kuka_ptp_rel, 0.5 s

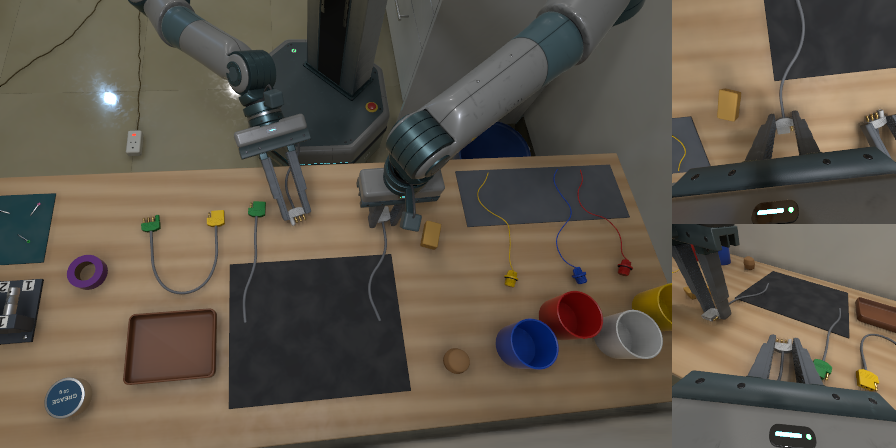R joints 69 -17 -76 75 -144 50 32, 606 442 817, 41 76 -50, 88 -47 0, 31. L joints -27 114 13 99 109 -72 62, 506 579 812, 0 0 -100, 73 -68 0, 31. Torso joints 505. Camera 820 653 1513, -33 -18 -93, -64 76 8

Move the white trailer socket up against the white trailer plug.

R: GRIP(0.3)
L: PTP_REL {A1 3.94, A2 1.33, A3 0.59, A4 -1.38, A5 2.61, A6 -4.57, A7 -1.19}
L: GRIP(21.2)
